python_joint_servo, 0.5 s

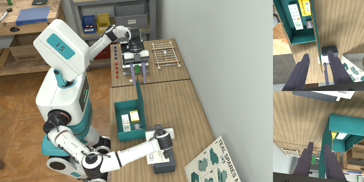R joints 100 46 -97 69 -34 82 -80, 523 -158 193, -14 75 -64, -98 -18 0, 26. L joints 120 32 -82 87 -57 89 -15, 447 47 338, 8 -42 -91, 98 19 0, 45. Torso joints 280. Base. Camera 505 -938 1212, -6 72 -69, 100 3 -5
right.servo_j([1.751, 0.806, -1.697, 1.213, -0.601, 1.435, -1.389])
right.gripper.move(0.026)
left.servo_j([2.094, 0.557, -1.435, 1.523, -0.993, 1.559, -0.262])
left.gripper.move(0.045)
torso.move(0.280)
base.move(0.000, 0.000, 0.000)

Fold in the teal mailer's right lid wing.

right.servo_j([1.709, 0.786, -1.699, 1.303, -0.622, 1.327, -1.360])
left.servo_j([1.998, 0.605, -1.510, 1.696, -1.077, 1.391, -0.224])
torso.move(0.279)
